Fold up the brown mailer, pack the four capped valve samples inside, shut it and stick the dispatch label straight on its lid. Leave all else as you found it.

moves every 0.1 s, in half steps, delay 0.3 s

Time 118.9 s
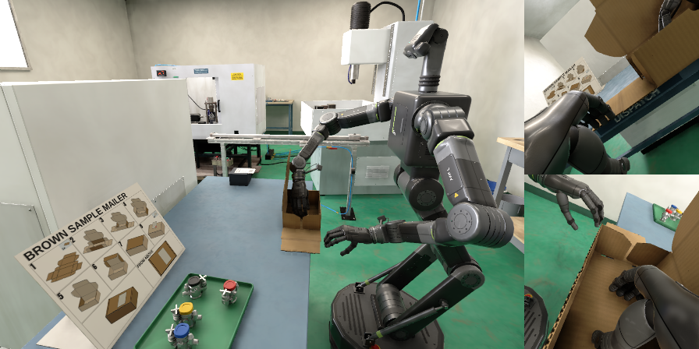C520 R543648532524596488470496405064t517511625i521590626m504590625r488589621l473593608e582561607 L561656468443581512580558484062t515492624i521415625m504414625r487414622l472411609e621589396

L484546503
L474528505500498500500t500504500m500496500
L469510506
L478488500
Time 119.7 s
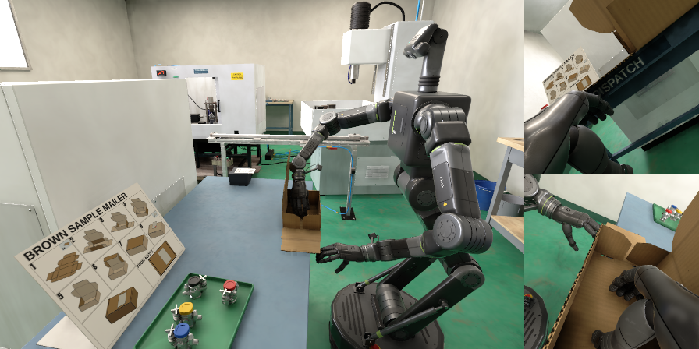C520 R543648532524596488470496405064t517511625i521590626m504590625r488589621l473593608e582561607 L555670468441580510579560487078t515500624i521407625m504407625r487406622l473406607e620596402

L498440500
L498438509498502500500
L499438514498506498500e486468480
L499440518500508498500
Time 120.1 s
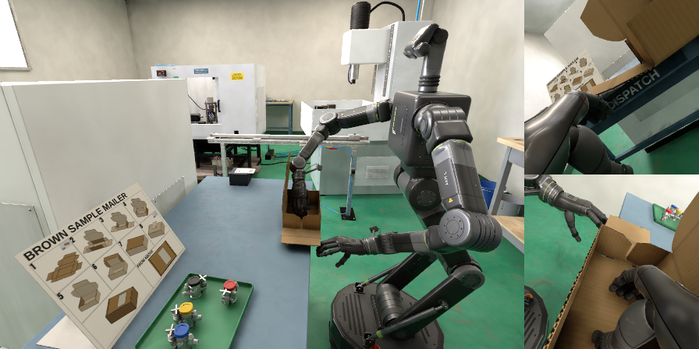C520 R543648532524596488470496405064t517511625i521590626m504590625r488589621l473593608e582561607 L555660467441580510579560487077t515500624i521407625m504407625r487406622l473406607e620590397

L498440523499508496500
L496444525496516489500m501498500
L495446527495526483500
L493446530494528479500i500498500
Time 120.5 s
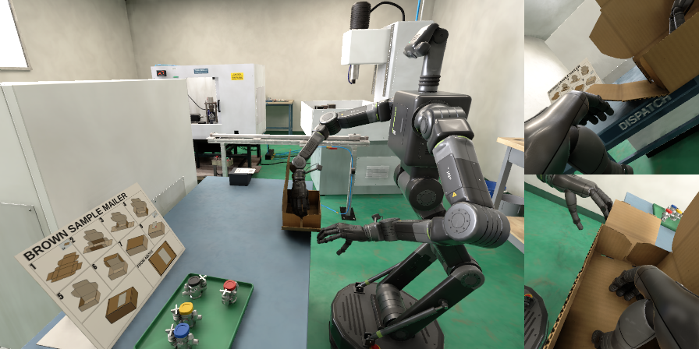C520 R543648532524596488470496405064t517511625i521590626m504590625r488589621l473593608e582561607 L555647469442581512579559484077t515500624i521407625m504408625r487406622l473406607e618584392

L492448532491528475500
L490450536489524474500m499501500
L491454540487520472500i500498500
L489458541485520472500
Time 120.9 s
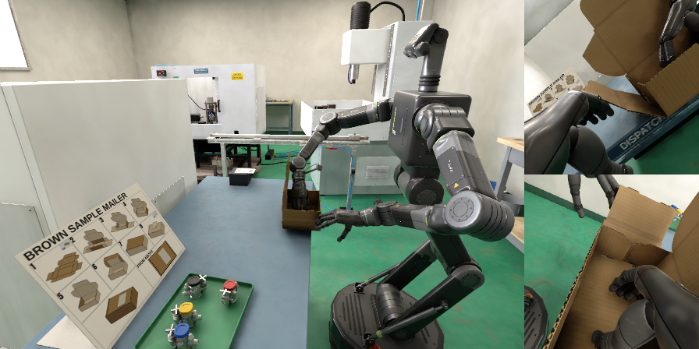C520 R543648532524596488470496405064t517511625i521590626m504590625r488589621l473593608e582561607 L555636475455588517582548468078t515500624i521408626m505406625r487406622l473406607e611573388

L487460541485522472500t500499500i500500499r500501500
L487466537485526474500t500495501i500501500m500501500
L484468533486530478500t500490501i500503501m500502500l500501500
L480470532486530480500t499500500i501501500m500501500r500501500
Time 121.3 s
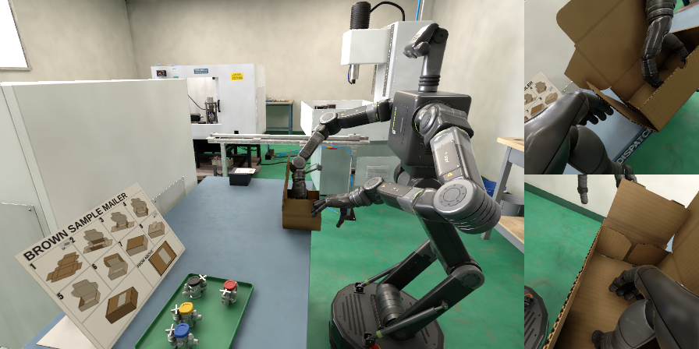C520 R543648532524596488470496405064t517511625i521590626m504590625r488589621l473593608e582561607 L553627483476596513583527451078t515500624i521406626m504407625r487406622l473406607e601569390

L480472534487530482500t500502499i501501499m500501500r500502500l500501500
L482482536487534486500t500500499i500499500m500501500
L483494538490536492500t501491500i500501500m500504500r500502500l499498500e451492529
L483500538493536493500t501500500i501498500m500502500
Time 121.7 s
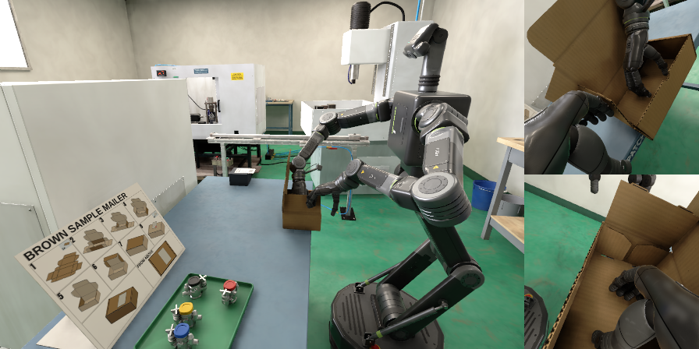C520 R543648532524596488470496405064t517511625i521590626m504590625r489589621l473593608e582561607 L550621489493600506573509432070t515495625i521410626m504408625r487407622l473409609e589567395

L483504538493536493500t500502500i501497499r500502500l499499500
L482512534495536495500
L481524532498538498500t500501500i501496500m500501500r500502500
L483532530500538500500i501495500
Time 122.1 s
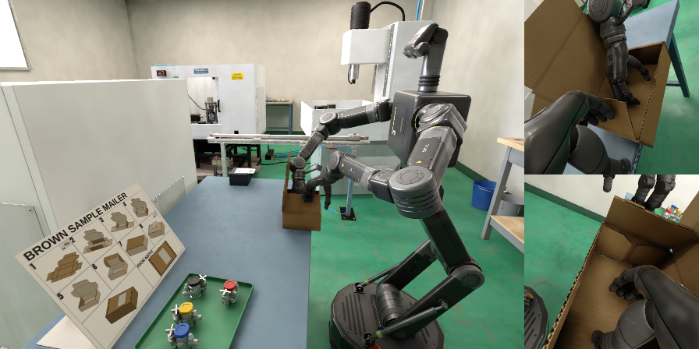C520 R543648532524596488470496405064t517511625i521590626m504590625r489589621l473593608e582561607 L547619496500600499553499415065t516492625i520415626m504411625r487409622l473409608e579566402

L484534525500534500500
L489522516500522500500
L495508507i501497500
hold
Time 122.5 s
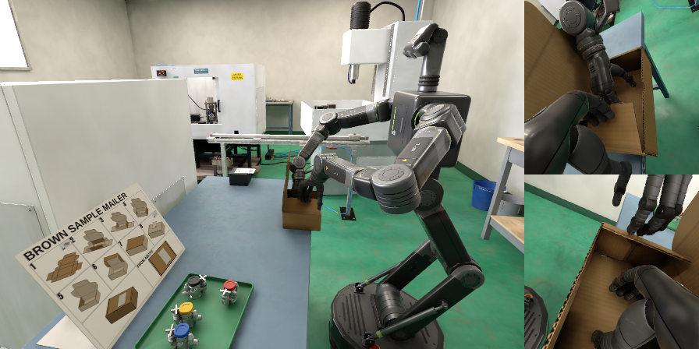C520 R543648532524596488470496405064t517511625i521590626m504590625r489589621l473593608e582561607 L544625502501600497528497404068t515495624i521413625m504411625r487411622l473409609e573568408

hold
L500514502502502502500t500498500i499500500r500501500l500501500
L501528504504504501500t500492500i499504500m500502500r500502500l500502501
L499536504506504501500t500483499i499509500m500505499
